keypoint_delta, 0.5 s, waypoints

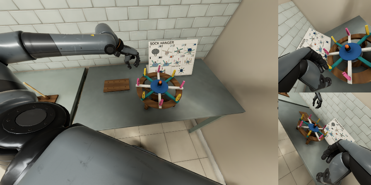R 522 293 130, 0 100 1, -53 0 85, 38, tips 17 20 124, 26 74 124, 6 74 124, -13 40 67. L -37 371 468, 5 100 0, -85 4 -53, 22, tips 16 -27 124, 25 -66 125, 6 -66 124, -13 -40 67. Base. Camera 1444, 0 81 58, 100 0 0

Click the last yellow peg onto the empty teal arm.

R500500500503500496498500504t500499500i500500500m500500500r500500500 L335463463484499505500501494t500501500i500500500m500500500r500500500 B500500500
